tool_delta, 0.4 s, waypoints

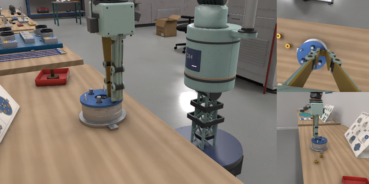R -70 283 719, 0 100 0, 45 0 -89, 23. Camera 1231, 0 37 93, 100 1 0

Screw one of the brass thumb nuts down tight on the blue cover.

R500500500500500573493
